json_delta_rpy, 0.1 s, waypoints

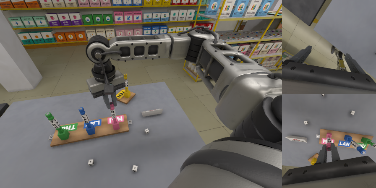R 430 -170 167, 0 0 -100, 9 100 0, 14. L 385 371 202, 0 0 -100, 0 -100 0, 110. Base. Camera 106 -53 495, 59 -48 -65, -63 -78 0

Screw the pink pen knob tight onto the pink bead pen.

{"right": {"position": {"x": -0.5, "y": -0.5, "z": 0.7}, "rotation": {"roll": 0.0, "pitch": 0.0, "yaw": -28.5}, "grip": 0.00}, "left": {"position": {"x": -0.3, "y": -0.7, "z": 0.6}}, "base": {"forward": 0.2, "left": -0.2, "turn_left": 0.0}}
